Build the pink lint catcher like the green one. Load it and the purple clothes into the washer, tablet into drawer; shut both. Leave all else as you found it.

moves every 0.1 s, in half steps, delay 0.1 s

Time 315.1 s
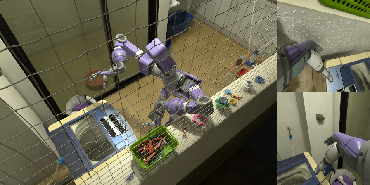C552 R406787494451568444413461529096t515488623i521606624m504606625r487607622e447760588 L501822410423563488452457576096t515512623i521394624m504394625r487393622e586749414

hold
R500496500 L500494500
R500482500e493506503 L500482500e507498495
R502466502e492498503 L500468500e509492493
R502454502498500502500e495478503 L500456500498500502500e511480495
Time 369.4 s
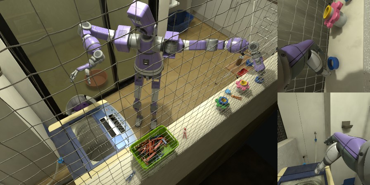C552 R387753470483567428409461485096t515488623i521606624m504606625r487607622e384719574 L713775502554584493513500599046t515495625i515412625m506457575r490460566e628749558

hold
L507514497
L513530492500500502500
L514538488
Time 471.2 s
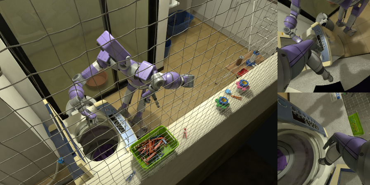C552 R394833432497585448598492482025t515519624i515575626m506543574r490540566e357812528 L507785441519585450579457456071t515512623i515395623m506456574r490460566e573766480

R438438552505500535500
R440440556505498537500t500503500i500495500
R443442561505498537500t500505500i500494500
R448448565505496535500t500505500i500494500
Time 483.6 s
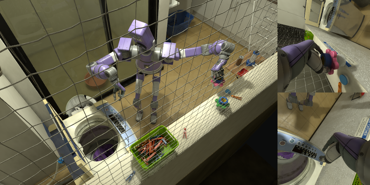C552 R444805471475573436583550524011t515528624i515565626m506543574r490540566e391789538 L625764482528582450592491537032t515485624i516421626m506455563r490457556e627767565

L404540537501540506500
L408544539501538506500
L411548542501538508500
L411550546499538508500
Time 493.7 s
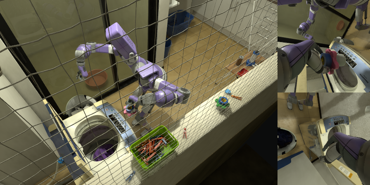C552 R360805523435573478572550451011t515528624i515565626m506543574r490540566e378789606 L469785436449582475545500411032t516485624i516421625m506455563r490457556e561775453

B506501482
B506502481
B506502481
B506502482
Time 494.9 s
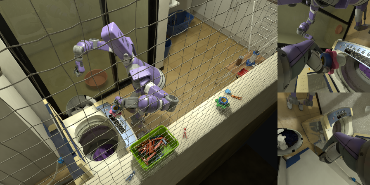C552 R351805539432573489563550440011t515528624i515565626m506543574r490540566e382789619 L445785436445582483530500405032t516485624i516421625m506455563r490457556e538775438

B505502483
B505502484
B506501484
B505501485
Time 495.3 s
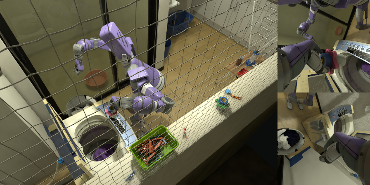C552 R349805544432573492560550437011t515528624i515565626m506543574r490540566e384789622 L438785437444582486525500403032t516485624i516421625m506455563r490457556e531775434

B505501486
B504501487
B504501487
B504501488
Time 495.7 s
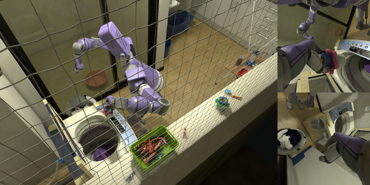C552 R347805549431573495557550435011t515528624i515565626m506543574r490540566e385789626 L431785438444582488521500402032t516485624i516421625m506455563r490457556e525775431

B504501489
B503501489
B503501490
B503501492
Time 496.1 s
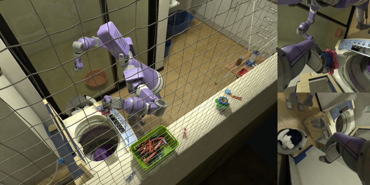C552 R346805553431573498555550433011t515528624i515565626m506543574r490540566e387789628 L426785439443582490517500402032t516485624i516421625m506455563r490457556e519775429

B502501493
B502501494
B502500495
B502500496
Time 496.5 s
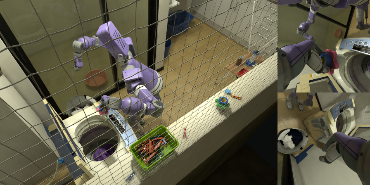C552 R345805555431573499553550432011t515528624i515565626m506543574r490540566e388789629 L423785439443582492515500401032t516485624i516421625m506455563r490457556e516775428

B501500496
hold
hold
B502501494
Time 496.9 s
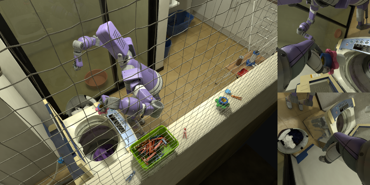C552 R345805557431573500553550431011t515528624i515565626m506543574r490540566e388789630 L421785440443582492514500401032t516485624i516421625m506455563r490457556e514775427

B506502481
B510503470
B510502471
B506501483
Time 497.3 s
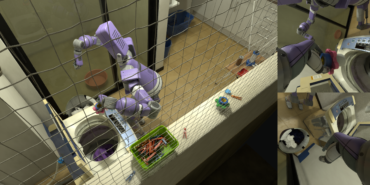C552 R344805562431573503549550429011t515528624i515565626m506543574r490540566e391789633 L415785442443582495510500400032t516485624i516421625m506455563r490457556e507775425

hold
hold
hold
hold
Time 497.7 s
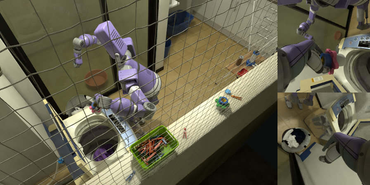C552 R343805566431573505547550427011t515528624i515565626m506543574r490540566e392789636 L410785443443582497507500400032t516485624i516421625m506455563r490457556e501775423

hold
hold
hold
L499524494498500498500
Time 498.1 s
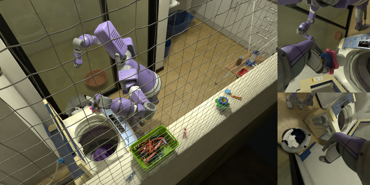C552 R343805565432573505547550427011t515528624i515565626m506543574r490540566e392789636 L410785443443582497507500400032t516485624i516421625m506455563r490457556e502775423

L498552488495502495500t501476495
L497576481491502493500
L497592477489502490500
L498602473489504490500
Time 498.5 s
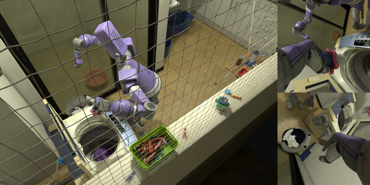C552 R343805565431573505547550427011t515528624i515565626m506543574r490540566e392789636 L410795441445583494506497400032t516485624i516421625m506455563r490457556e503775424

L498602473489504490500
L495602475489504490500
L495602477489502490500
L493604477489502490500
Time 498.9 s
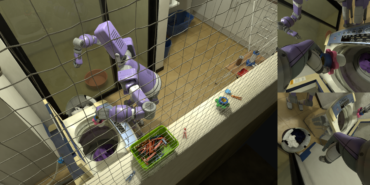C552 R343805565431573505547550427011t515528624i515565626m506543574r490540566e392789636 L409817435451587489502489401032t516485624i516421625m506455563r490457556e502775424

L493604479489502490500
L491604480491502493500
L489604480491502493500
L489604480491502493500
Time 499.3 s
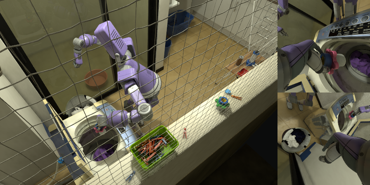C552 R343805565431573505547550427011t515528624i515565626m506543574r490540566e392789636 L408839430457589484500482402031t516485624i516421625m506455563r490457556e496775421

L486606484493502493500
L486606486493502493500
L484606486493500495500
L484604486495500495500
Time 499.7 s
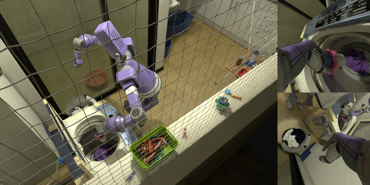C552 R343805565431573505547550427011t515528624i515565626m506543574r490540566e392789636 L405862426461590480497477403031t516485624i516421625m506455563r490457556e484778416

L484602486495502495500
L484604486495502493500
L484604486495500493500
L484606488495500495500
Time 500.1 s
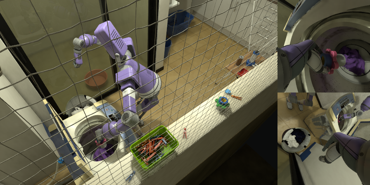C552 R343805565431573505547550427011t515528624i515565626m506543574r490540566e392789636 L402884423465591477495474404031t516485624i516421625m506455563r490457556e470785414

L484602488495502495500
L486604486493502493500e423558517
L484606486493500495500e424566526
L480602485493500495500e436578535
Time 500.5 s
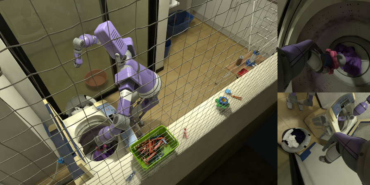C552 R343805565431573505547550427011t515528624i515565626m506543574r490540566e392789636 L399907420469592475493471405031t516485624i516421625m506455563r490457556e453797415

L484602488495502495500e453594544
L487588490497502495500e469592546
L493570491496500497500e482580544
L495556493e486566544
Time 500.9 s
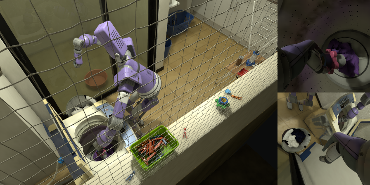C552 R343805565432573505547550427011t515528624i515565626m506543574r490540566e392789635 L395928417472592472491468406031t516485624i516421625m506455563r490457556e442815424

L498548498498500500500e488556543
L500544500e488554545
L500538500e485548546
L500522500
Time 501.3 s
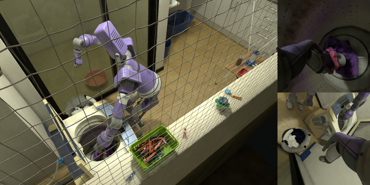C552 R343805565432573505547550427011t515528624i515565626m506543574r490540566e392789636 L395939416473592471490468406031t516485624i516421625m506455563r490457556e439829434

L502508500
hold
hold
hold
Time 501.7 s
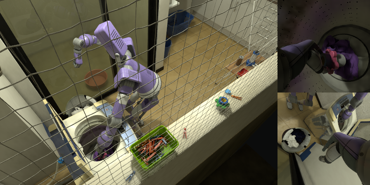C552 R343805565431573505547550427011t515528624i515565626m506543574r490540566e392789635 L395942417472592471491467406031t516485624i516421625m506455563r490457556e438832438

hold
Lt501477495i502523495
Lt500489499i500511499
Lt500501500i500499500
hold
Lt500501500i500499500
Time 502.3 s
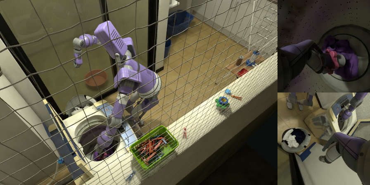C552 R343805565432573505547550427011t515528624i515565626m506543574r490540566e392789635 L395942417473592471491467406034t515486625i515419626m506455563r490457556e438832437

Lt500502500i500499500
Lt500503500i500497500
Lt500508500i500493500m500501505r500501504
Lt500506500i500495500m500500506r500502506
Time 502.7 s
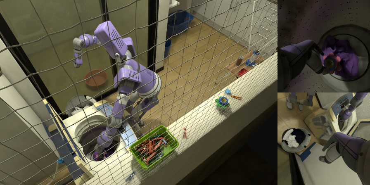C552 R343805565431573505547550427011t515528624i515565626m506543574r490540566e392789635 L395942416473592471491467406038t515489625i515417626m506455563r490457556e438832437

Lm500500506r500503507
Lm500500506r500501505
L500484498m500501505r500500504
L500460498
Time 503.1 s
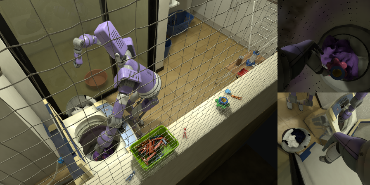C552 R343805565432573505547550427011t515528624i515565626m506543574r490540566e392789636 L395941417473592471491467406045t516494625i515413626m506456572r490460564e438832437

L502436500
L506420503502498500500m500500501
L510406503504498501500
L513398508508498499500
